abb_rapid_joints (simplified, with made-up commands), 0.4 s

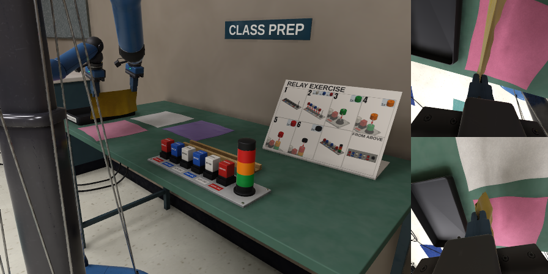R joints -16 36 62 7 -88 56, 654 -29 176, 14 16 -98, -64 -74 -21, 2. L joints -21 11 101 -12 -108 -24, 497 105 175, 14 16 -98, -63 -74 -21, 2. Torso joints 830. Base. Camera -869 -553 436, 94 9 -31, 10 -99 1
T_ROB_R: MoveAbsJ [-15.5,36.4,62.0,6.8,-88.3,56.4], v10, fine, tool0;
T_ROB_R: g_MoveTo 2.5;
T_ROB_L: MoveAbsJ [-20.7,11.2,101.4,-11.9,-108.1,-23.9], v10, fine, tool0;
T_ROB_L: g_MoveTo 2.4;
Set_torso [830.2];
Set_base [0.0,0.0,0.0];

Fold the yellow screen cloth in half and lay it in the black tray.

T_ROB_R: MoveAbsJ [-15.5,36.1,62.5,6.8,-88.4,56.4], v300, fine, tool0;
T_ROB_R: g_MoveTo 1.2;
T_ROB_L: MoveAbsJ [-20.9,11.1,101.6,-12.1,-108.3,-23.8], v300, fine, tool0;
T_ROB_L: g_MoveTo 0.5;
Set_base [61.2,64.5,0.0];
